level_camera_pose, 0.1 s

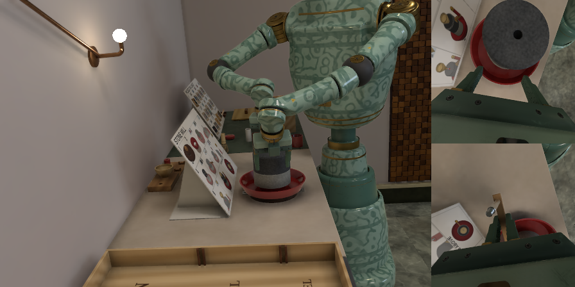R 148 478 1464, 5 99 12, 93 0 -37, 13. L 132 469 1230, 0 91 41, 100 -1 1, 84. Base. Camera 603, -3 30 95, 99 10 0
R537620616505599512593500463013 L533617557500591541600499501084 B500500500

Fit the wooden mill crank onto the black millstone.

R539619613503599513597500478000 L533617557500591541600499502084
